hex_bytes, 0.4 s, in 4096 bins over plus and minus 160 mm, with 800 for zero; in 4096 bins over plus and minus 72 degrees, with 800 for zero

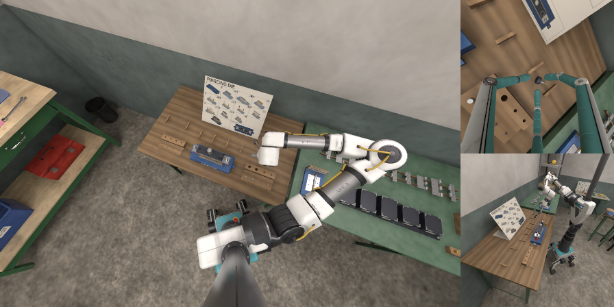R 191 846 343, 13 90 42, 98 -17 7, 36, tips 0 -24 200, 21 12 200, -21 13 200. Base. Camera 939, 0 93 37, 100 0 0

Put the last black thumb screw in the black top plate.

7618679958227CD7FFCBB800800800800800800800800800800800800
